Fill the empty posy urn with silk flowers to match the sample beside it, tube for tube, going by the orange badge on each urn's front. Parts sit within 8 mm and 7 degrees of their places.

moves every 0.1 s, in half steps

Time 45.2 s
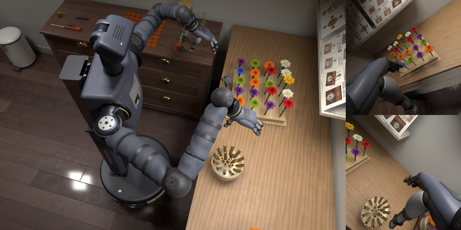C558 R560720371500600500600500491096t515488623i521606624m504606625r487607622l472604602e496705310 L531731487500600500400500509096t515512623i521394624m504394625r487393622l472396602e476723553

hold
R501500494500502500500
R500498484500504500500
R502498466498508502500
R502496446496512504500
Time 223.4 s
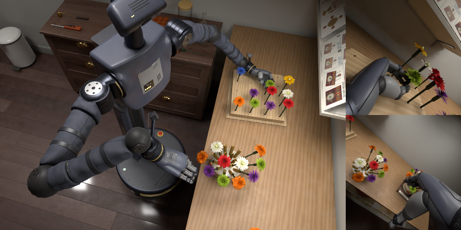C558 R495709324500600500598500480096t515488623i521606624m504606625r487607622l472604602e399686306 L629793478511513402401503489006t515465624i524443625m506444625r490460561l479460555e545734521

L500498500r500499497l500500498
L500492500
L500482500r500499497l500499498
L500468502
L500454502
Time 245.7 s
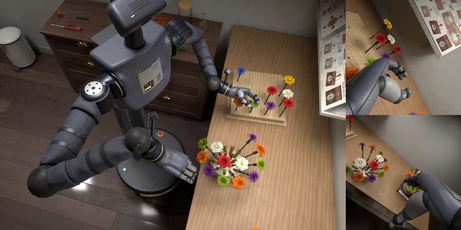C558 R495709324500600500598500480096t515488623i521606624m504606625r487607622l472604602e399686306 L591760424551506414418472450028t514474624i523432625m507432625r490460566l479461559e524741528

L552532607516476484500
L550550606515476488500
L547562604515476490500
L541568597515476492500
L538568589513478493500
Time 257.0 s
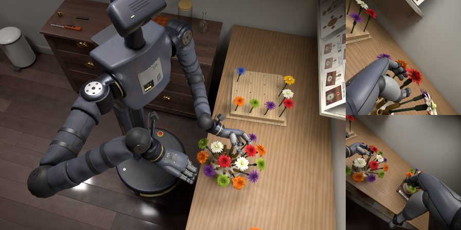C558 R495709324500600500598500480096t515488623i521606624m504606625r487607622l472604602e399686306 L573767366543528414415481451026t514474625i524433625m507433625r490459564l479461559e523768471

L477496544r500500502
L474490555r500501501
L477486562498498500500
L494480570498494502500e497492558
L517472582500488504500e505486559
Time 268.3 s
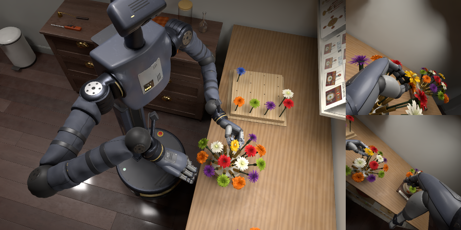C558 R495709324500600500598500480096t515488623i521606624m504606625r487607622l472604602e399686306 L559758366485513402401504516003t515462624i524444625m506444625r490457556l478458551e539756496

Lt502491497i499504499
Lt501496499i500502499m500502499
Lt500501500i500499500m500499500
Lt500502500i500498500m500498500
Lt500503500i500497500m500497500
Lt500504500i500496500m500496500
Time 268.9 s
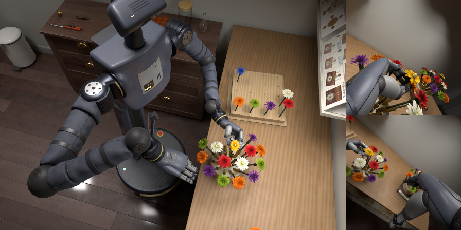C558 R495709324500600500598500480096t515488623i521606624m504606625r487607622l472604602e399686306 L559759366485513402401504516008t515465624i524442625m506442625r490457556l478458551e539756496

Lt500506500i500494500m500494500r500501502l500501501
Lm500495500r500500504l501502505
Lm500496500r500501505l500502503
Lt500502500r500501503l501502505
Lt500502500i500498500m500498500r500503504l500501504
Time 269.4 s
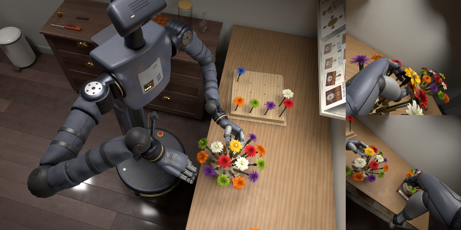C558 R495709324500600500598500480096t515488623i521606624m504606625r487607622l472604602e399686306 L559759366485513402401504516020t515471624i524436625m506435625r490458561l479461556e539756496

L501500506t500504500i500496500m500496500r500502504
L502504516
L504504533r500500502l501500502
L506502549r500500502
L513500560500498500500
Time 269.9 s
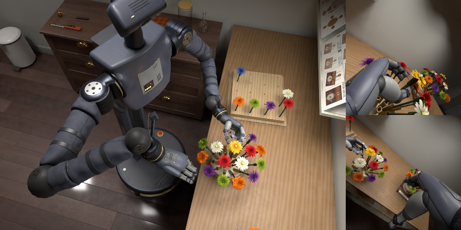C558 R495709324500600500598500480096t515488623i521606624m504606625r487607622l472604602e399686306 L560759374485513402401504515027t515474624i524432625m506431625r490460566l479461560e538754503

L517502564502496500500
L529500568504490500500
L546498572506482501500
L566498578508472501500e496462550
L579500583508466501500
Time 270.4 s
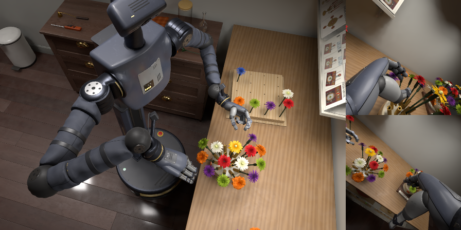C558 R495709324500600500598500480096t515488623i521606624m504606625r487607622l472604602e399686306 L573759394501518402400503499028t515474624i524432625m506431625r490460566l479461560e536745517

L583504588506462499500
L584508590504462496500
L584510592504462496500
L584512592502462496500
L582514592500464496500
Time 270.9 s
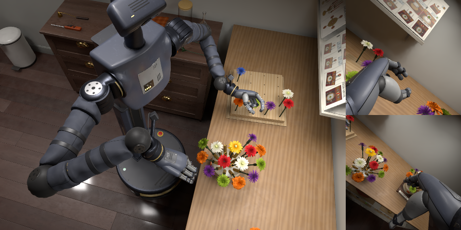C558 R495709324500600500598500480096t515488623i521606624m504606625r487607622l472604602e399686306 L596762419534521408406506466028t515474624i524432625m506431625r490460566l479461560e534737527

L582516592498464496500
L582520594498464496500
L580526594498466496500
L574536593496468498500
L570546591496468498500
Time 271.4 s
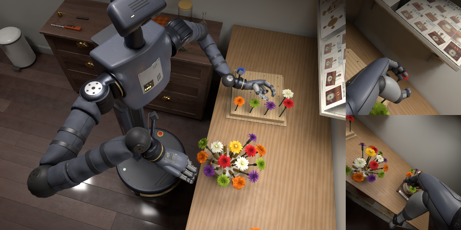C558 R495709324500600500598500480096t515488623i521606624m504606625r487607622l472604602e399686306 L618769444560518422421508440028t515474624i524432625m506431625r490460566l479461560e530737529

L565556584496468500500
L558564573498472502500
L546562560498476502500
L535552546498480502500
L522538533498486502500
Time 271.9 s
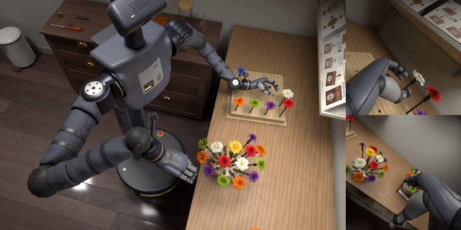C558 R495709324500600500598500480096t515488623i521606624m504606625r487607622l472604602e399686306 L631783461575516436435506424028t515474624i524432625m506431625r490460566l479461560e527746522

L514524522500492500500
L507512511500496500500
hold
hold
hold
L511498493
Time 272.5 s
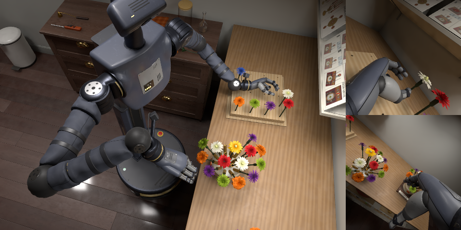C558 R495709324500600500598500480096t515488623i521606624m504606625r487607622l472604602e399686306 L633786464578516439438505422028t515474624i524432625m506431625r490460566l479461560e527748520

L524498485
L537500476502500500500
L541500473e532510467
L540500470e530508467
L533500474
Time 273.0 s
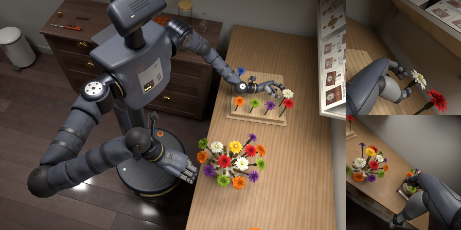C558 R495709324500600500598500480096t515488623i521606624m504606625r487607622l472604602e399686306 L642786458578516439438506422028t515474624i524432625m506431625r490460566l479461560e533750513

L522498480
L513496489
L506496497
hold
hold
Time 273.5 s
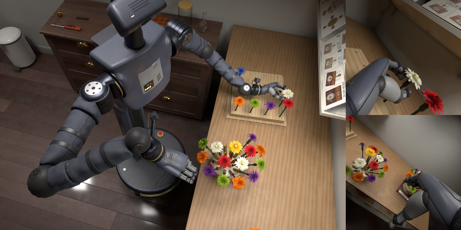C558 R495709324500600500598500480096t515488623i521606624m504606625r487607622l472604602e399686306 L646785455578517439438506422028t515474624i524432625m506431625r490460566l479461560e536751509

L500500500t500496500i500503500m500504500
Li500504500
Lt500496500i500504500m500505500
Lt500496500i500504500m500505500
Li500504500m500505500
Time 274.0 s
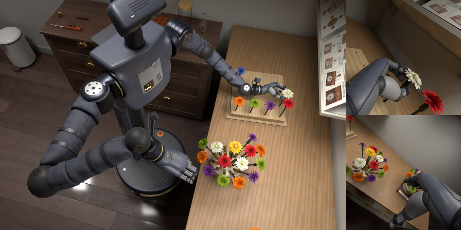C558 R495709324500600500598500480096t515488623i521606624m504606625r487607622l472604602e399686306 L646785455578517439438506422018t515470624i524436625m506437625r490460566l479461560e536751509

Lt500497500i500504500m500505500
Lt500497500i500504500m500505500
Lt500496500i500504500m500505500
Lt500496500i500504500m500505500
Lt500501500i500505500m501500500
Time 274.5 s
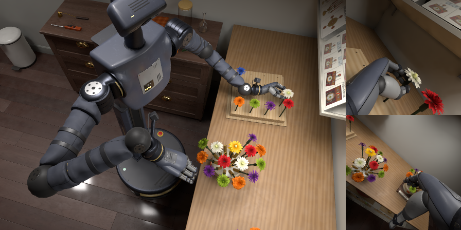C558 R495709324500600500598500480096t515488623i521606624m504606625r487607622l472604602e399686306 L646785455578517439438506422009t515467625i524442626m506443626r490460566l479461560e536751509

Lt500497499i499501500m500502499
Lt500491497i499502499m500503498r500499498l500500498
Lt501486496i499503498m499505497r500500497l500500497
Li499504498
Li499505498m500506497r500500497l501500497
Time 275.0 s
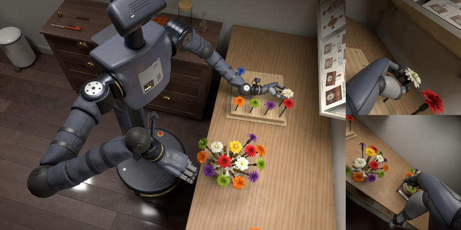C558 R495709324500600500598500480096t515488623i521606624m504606625r487607622l472604602e399686306 L646785455578517439438506422007t515465624i523442625m506443625r490460563l479461557e536751509

Lr500500497
Lm500506498r500500497l501499498
Lr500500497l500500498
hold
L500498500r500500497l500500498
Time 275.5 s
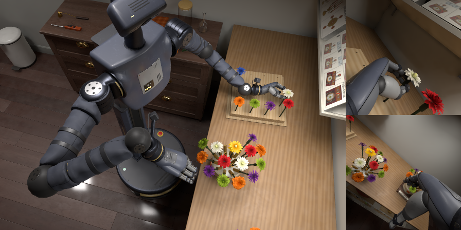C558 R495709324500600500598500480096t515488623i521606624m504606625r487607622l472604602e399686306 L646785455578517439438506422006t515464624i523443625m507444625r491460559l479461554e536751509

L500488500
L500476500
L500458498r499499499l500499499
L500442498
L492422499
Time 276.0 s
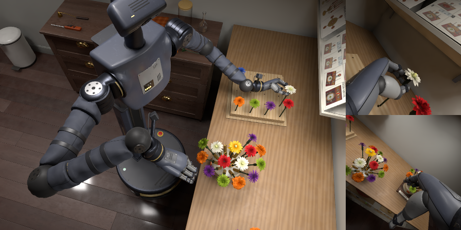C558 R495709324500600500598500480096t515488623i521606624m504606625r487607622l472604602e399686306 L646775455578517439438506422006t515464624i523443625m507444625r490460557l479459552e536748513

L480408498498502498500t500490497r500499499l500499499e507460547
L460400493495506493500e498454554
L441396487493508491500e488454553
L428404476489510491500r500498499e483464544
L422422461489512491500
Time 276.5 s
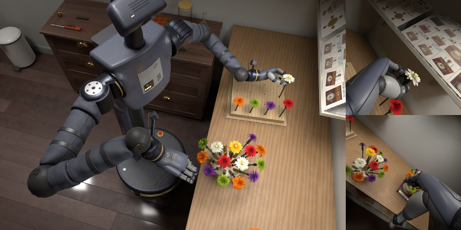C558 R495709324500600500598500480096t515488623i521606624m504606625r487607622l472604602e399686306 L631749451574509434433505426005t515464624i523443625m507444625r490458556l478459551e535737526

L420444441487516492500
L418462424484518496500
L413484414486520500500
L410498409488520503500
L404508411489520505500
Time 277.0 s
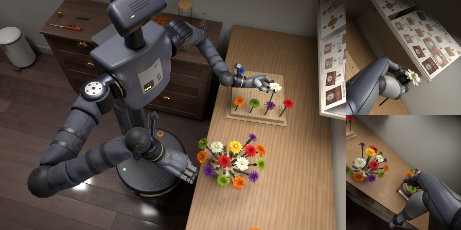C558 R495709324500600500598500480096t515488623i521606624m504606625r487607622l472604602e399686306 L610742431564500423423498436005t515464624i523443625m507444625r490457556l478459551e530743524

L399516414493522509500
L398522420495522511500
L400526420497522512500
L407528415497522512500
L416526408495520511500
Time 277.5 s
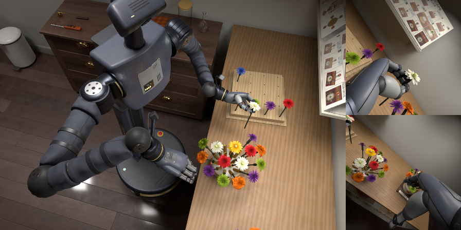C558 R495709324500600500598500480096t515488623i521606624m504606625r487607622l472604602e399686306 L581749406546501411413485454004t515463624i523443625m507445625r490457556l478459551e522754514

L433520400495518509500
L449514398493516507500
L466516410493514505500
L478522429496510504500
L489524456498506502500
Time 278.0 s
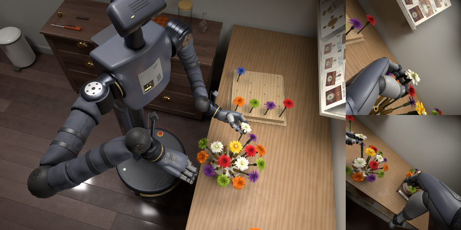C558 R495709324500600500598500480096t515488623i521606624m504606625r487607622l472604602e399686306 L570754382536499407409479465004t515463624i523443625m507445625r490457556l478459551e519765495

L494522481e502504486
L496514496
hold
hold
hold
L500502500t502491497m499506497
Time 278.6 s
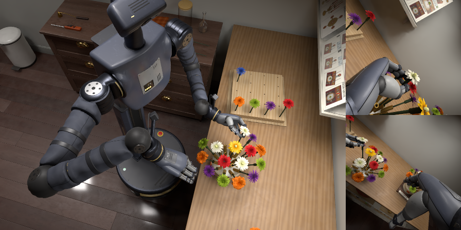C558 R495709324500600500598500480096t515488623i521606624m504606625r487607622l472604602e399686306 L569756381535499407409478466004t515463624i523444625m507445625r490457556l478459551e519766493

L500506500502498496500
L500510498503498492500
L500512498
L498512498
L496512498
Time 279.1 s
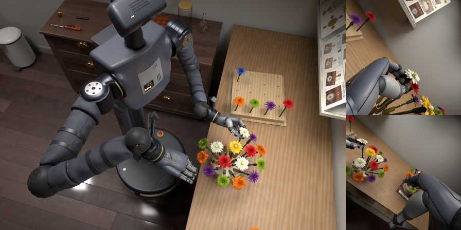C558 R495709324500600500598500480096t515488623i521606624m504606625r487607622l472604602e399686306 L569759380536499407408482465004t515463624i523443625m506445625r490457556l478459551e518766493

L496510498
L498510498
L498512498
L498514498
L496514498t499491497i499505498m500504498
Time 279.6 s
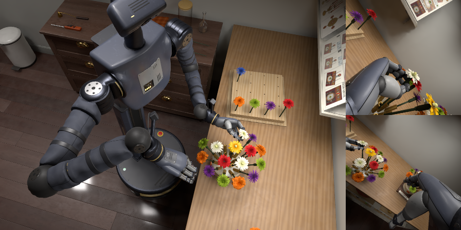C558 R495709324500600500598500480096t515488623i521606624m504606625r487607622l472604602e399686306 L569762379536499407408482465003t516463624i523443625m506446624r490457556l478459551e517766492

L498510498
L498510498
L498510498
L498510498
L498512498
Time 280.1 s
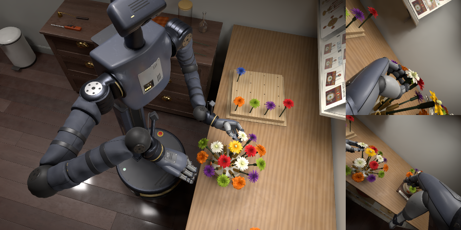C558 R495709324500600500598500480096t515488623i521606624m504606625r487607622l472604602e399686306 L568764379536499407408482465003t516463624i523443625m506446624r490457556l478459551e516767492

L498512498
L498512498
L498510498
L498506498
hold
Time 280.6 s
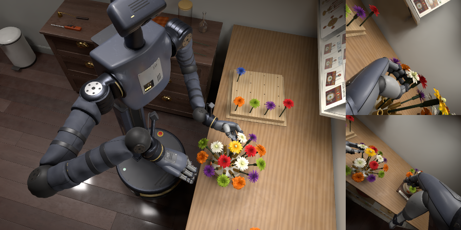C558 R495709324500600500598500480096t515488623i521606624m504606625r487607622l472604602e399686306 L568767378536499407408482465003t516463624i523443625m506446624r490457556l478459551e515767491

hold
Lt498492497m500503499
hold
L502496502
L502490502
L504482504
